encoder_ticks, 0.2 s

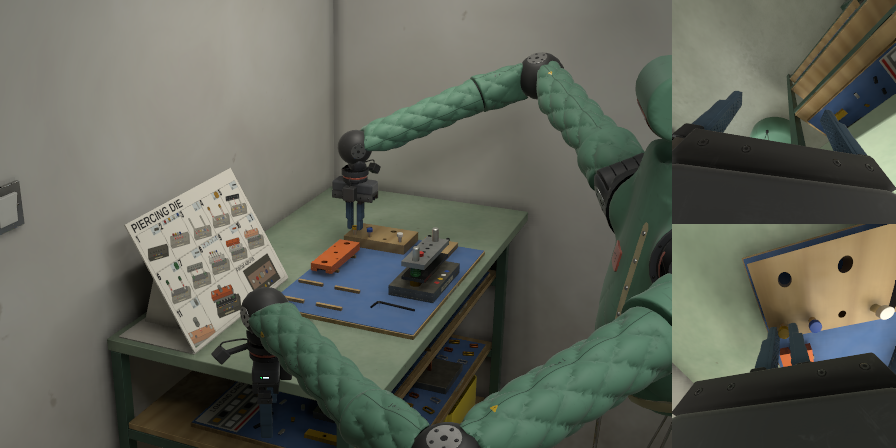R joints -22 107 4 99 103 -69 -55, 642 -712 66, 0 0 -100, -91 42 0, 14. L joints 71 33 -75 95 74 -96 59, 814 91 -3, 0 0 -100, 0 -100 0, 110. Torso joints 586. Base. Camera 682 1643 960, 0 -94 -35, -100 0 0
1798,3262,2095,3175,3220,1258,1424,14,2855,2420,1199,3130,2892,958,2724,110,586,0,0,2048

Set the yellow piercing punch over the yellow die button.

1814,3262,2092,3177,3222,1246,1424,0,2855,2420,1199,3130,2892,958,2724,110,586,0,0,2048
